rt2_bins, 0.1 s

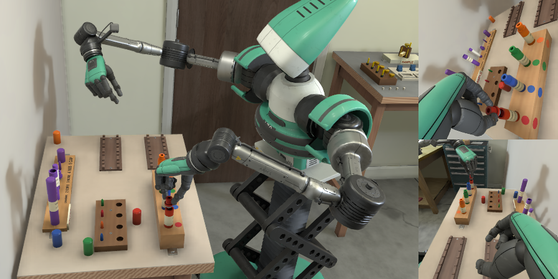R 530 -270 186, -48 31 -82, 53 85 0, 21, tips 15 22 124, 15 72 126, 7 43 74, -10 40 66, -22 39 60. L 553 189 131, 17 3 -98, -46 88 -5, 3, tips 15 -34 124, 16 -60 125, 7 -44 66, -10 -42 59, -21 -41 53. Base. Camera 956 1001 843, -45 -73 -51, -88 47 9

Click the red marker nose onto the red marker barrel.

0 128 128 128 128 128 128 200 128 128 128 128 128 128 128 128 128 128 128 128 128 128 128 128 128 125 128 128 128 255 128 128 128 128 128 128 128 128 128 128 128 128 128 128 128 128 128 128
